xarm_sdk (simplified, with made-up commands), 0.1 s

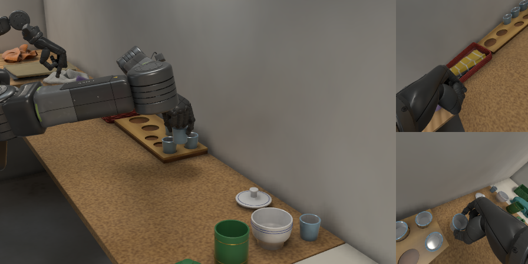R 525 -289 112, 20 6 -98, 30 -95 0, 24, tips 15 20 124, 15 72 125, 7 45 63, -10 43 56, -22 42 50. L 539 354 152, -5 -9 -99, -90 44 0, 0, tips 21 -44 81, 17 -48 125, 6 -43 74, -10 -40 66, -22 -39 60. Base. Camera -392 -1237 602, 68 65 -35, 69 -72 0
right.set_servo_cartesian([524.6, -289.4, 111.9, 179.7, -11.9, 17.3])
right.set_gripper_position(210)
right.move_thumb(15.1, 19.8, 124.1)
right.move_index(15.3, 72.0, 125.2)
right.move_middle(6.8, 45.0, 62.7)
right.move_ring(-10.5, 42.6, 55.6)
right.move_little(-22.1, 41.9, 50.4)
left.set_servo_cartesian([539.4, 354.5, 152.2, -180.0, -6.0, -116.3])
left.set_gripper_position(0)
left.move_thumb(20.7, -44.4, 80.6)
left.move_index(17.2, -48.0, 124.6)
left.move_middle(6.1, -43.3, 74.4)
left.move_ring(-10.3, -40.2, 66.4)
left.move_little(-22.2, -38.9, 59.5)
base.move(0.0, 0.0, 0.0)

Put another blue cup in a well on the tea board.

right.set_servo_cartesian([534.1, -250.1, 111.9, 180.0, -11.9, 17.4])
right.set_gripper_position(72)
right.move_thumb(16.0, 30.6, 122.3)
right.move_index(16.8, 60.2, 122.5)
right.move_ring(-10.7, 42.8, 55.3)
right.move_little(-21.7, 41.9, 50.4)
left.move_thumb(20.7, -44.5, 80.6)
left.move_index(17.3, -48.3, 124.2)
left.move_ring(-10.3, -40.2, 66.3)
left.move_little(-22.1, -38.9, 59.5)
